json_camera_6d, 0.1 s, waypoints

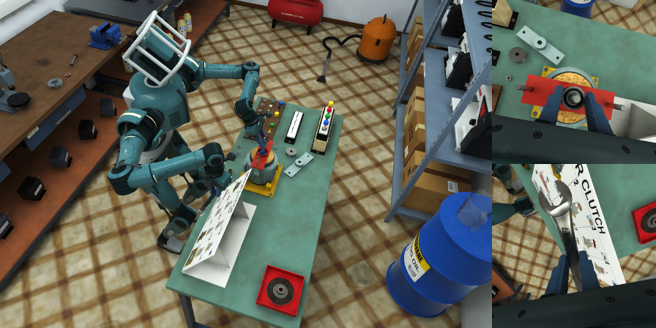R -113 104 1290, -4 65 76, 86 40 -31, 17. L 82 -100 1593, 44 69 57, -31 72 -63, 34. Base. Camera 2150, 4 -65 -76
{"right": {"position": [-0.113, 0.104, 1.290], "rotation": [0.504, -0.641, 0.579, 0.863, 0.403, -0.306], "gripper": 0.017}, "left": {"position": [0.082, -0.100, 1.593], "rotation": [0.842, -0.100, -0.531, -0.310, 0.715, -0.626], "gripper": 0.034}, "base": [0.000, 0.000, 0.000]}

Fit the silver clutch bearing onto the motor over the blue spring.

{"right": {"position": [-0.112, 0.104, 1.289], "rotation": [0.500, -0.647, 0.576, 0.865, 0.401, -0.301], "gripper": 0.000}, "left": {"position": [0.081, -0.083, 1.612], "rotation": [0.845, -0.086, -0.528, -0.317, 0.714, -0.624], "gripper": 0.000}, "base": [0.000, 0.001, 0.000]}
